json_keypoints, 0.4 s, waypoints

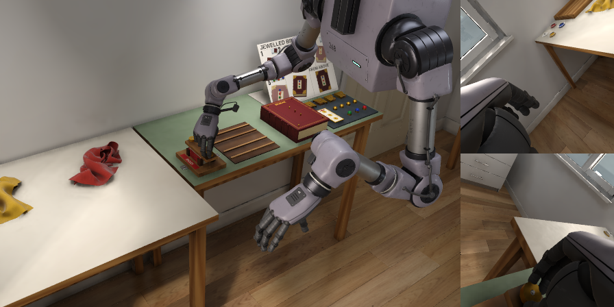R 336 -363 77, 4 5 -100, 59 81 6, 17, tips 14 30 124, 22 64 125, 5 61 124, -12 43 56, -28 40 51. L 370 290 272, 0 0 -100, -100 0 0, 96, tips 15 12 123, 26 -105 124, 5 -106 125, -16 -106 122, -40 -102 103. Base. Camera 796 1020 1039, -30 -78 -55, -94 34 4
{"right": {"points": [331.1, -368.4, 197.2, 324.6, -378.0, 76.3, 346.5, -347.8, 78.5], "thumb": [14.2, 29.8, 123.5], "index": [22.0, 63.8, 125.1], "middle": [5.0, 60.5, 124.4], "ring": [-11.8, 43.2, 55.7], "little": [-27.8, 40.2, 50.7]}, "left": {"points": [370.3, 290.1, 391.8, 312.3, 290.0, 271.8, 428.3, 290.0, 271.8], "thumb": [15.0, 12.0, 123.1], "index": [25.9, -105.4, 124.4], "middle": [5.0, -106.2, 125.3], "ring": [-16.1, -106.3, 121.7], "little": [-39.7, -102.0, 103.2]}, "base": [0.0, 0.0, 0.000]}

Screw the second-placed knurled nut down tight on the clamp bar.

{"right": {"points": [328.7, -364.1, 198.6, 325.3, -366.8, 78.1, 344.1, -355.1, 79.4], "thumb": [24.0, 56.0, 113.3], "index": [20.9, 50.2, 119.9], "middle": [5.0, 51.5, 120.4], "ring": [-11.7, 42.8, 55.2], "little": [-27.5, 39.9, 51.1]}, "left": {"points": [369.9, 290.4, 391.8, 311.9, 290.5, 271.8, 427.9, 290.4, 271.8], "thumb": [15.0, 11.9, 123.1]}, "base": [0.1, -0.1, 0.000]}
